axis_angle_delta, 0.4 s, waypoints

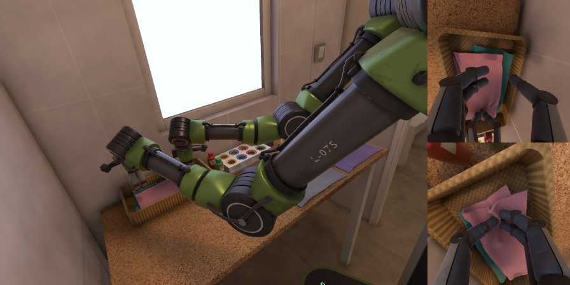R 656 30 43, 0 0 -100, -73 69 0, 0, tips 0 -9 143, 12 9 145, -12 7 145. L 755 189 109, 27 -13 -96, 86 -42 29, 34, tips 0 26 145, 12 -25 146, -12 -25 147. Base. Camera 171 510 517, 52 -72 -45, -84 -52 -13

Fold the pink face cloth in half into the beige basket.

right position: 0.4 -0.4 0.7; rotation: -0.07 -0.36 0.93 0.2; thumb: 0.0 0.8 -0.3; index: 0.0 -0.6 -0.2; middle: 0.0 -0.5 -0.2
left position: 0.0 0.0 0.0; rotation: 0.07 -0.11 -0.99 0.5; gripper: 3.4; thumb: 0.0 0.0 0.0; index: 0.0 0.0 0.0; middle: 0.0 0.0 0.0
base: 0.0 0.0 0.0
